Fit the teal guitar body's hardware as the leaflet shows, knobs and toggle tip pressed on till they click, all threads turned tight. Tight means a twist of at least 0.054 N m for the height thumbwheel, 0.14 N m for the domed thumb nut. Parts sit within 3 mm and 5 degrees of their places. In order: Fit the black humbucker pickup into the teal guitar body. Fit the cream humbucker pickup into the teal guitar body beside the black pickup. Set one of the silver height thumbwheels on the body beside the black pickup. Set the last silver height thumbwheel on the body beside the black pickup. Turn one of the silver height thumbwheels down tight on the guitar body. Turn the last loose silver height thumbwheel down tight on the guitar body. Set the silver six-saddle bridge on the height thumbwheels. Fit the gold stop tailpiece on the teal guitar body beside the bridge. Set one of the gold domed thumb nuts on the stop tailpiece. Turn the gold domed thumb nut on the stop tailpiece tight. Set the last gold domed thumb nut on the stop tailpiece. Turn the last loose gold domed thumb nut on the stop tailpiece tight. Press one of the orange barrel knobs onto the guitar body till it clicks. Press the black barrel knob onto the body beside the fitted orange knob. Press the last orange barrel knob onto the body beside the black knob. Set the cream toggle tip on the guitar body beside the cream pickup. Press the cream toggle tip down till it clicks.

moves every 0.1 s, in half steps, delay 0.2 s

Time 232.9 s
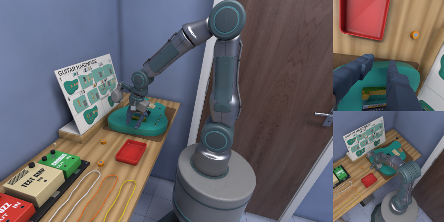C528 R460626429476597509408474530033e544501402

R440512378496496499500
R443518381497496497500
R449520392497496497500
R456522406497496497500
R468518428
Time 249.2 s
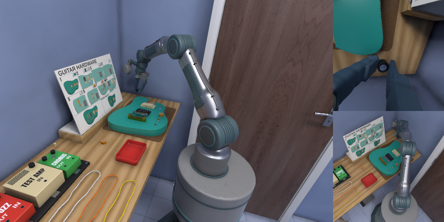C528 R457624543480596519412474540023e519532459

R560480370502500499500
R558494368
R560500365497500499500
R562506366496500500500
R562510366491500500500
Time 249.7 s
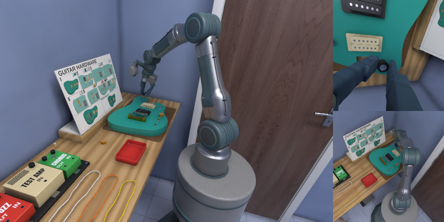C528 R473618508480595523412472539023e537507428

R563518368489500500500
R565524372487498500500
R561526382487498500500
R553524399488498499500
R542522422490498498500
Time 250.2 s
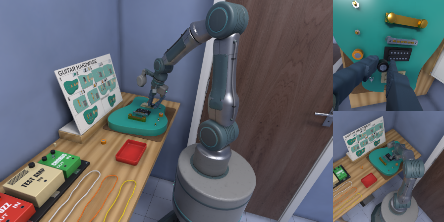C528 R489622476479596516412474540023e551501409

R530518445491500500500
R516516471
R507514490
R502508499
R502502499
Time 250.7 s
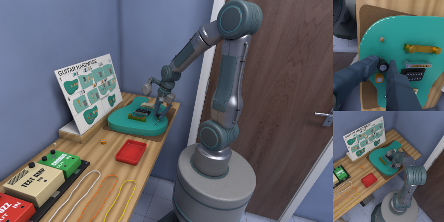C528 R495627464479597511412476541023e555500403

hold
hold
hold
R502500499500498500500
R502504499
R504508500
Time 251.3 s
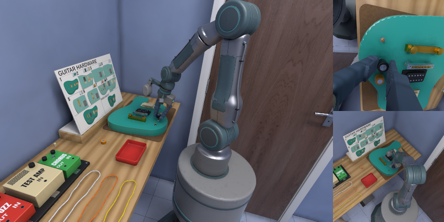C528 R495628465479597511412476541023e554500404

R504508498
R502510499
R499510498
R500510500
R502510499
